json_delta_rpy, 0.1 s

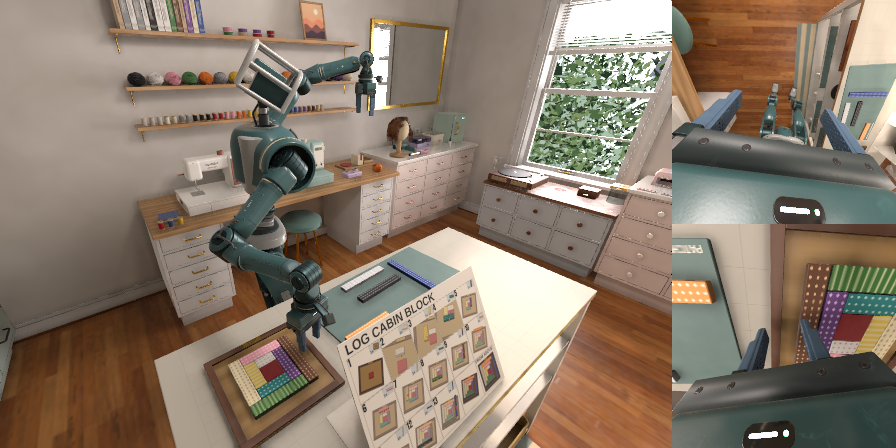R -34 -602 910, 0 0 -100, -87 -49 0, 45. L 513 117 1385, 0 0 -100, 0 -100 0, 110. Base. Camera -212 -1173 1555, 37 81 -45, 91 -41 0

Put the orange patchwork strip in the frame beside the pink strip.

{"right": {"position": {"x": 15.4, "y": 1.2, "z": 0.7}, "rotation": {"roll": 0.0, "pitch": 0.1, "yaw": 6.3}}}
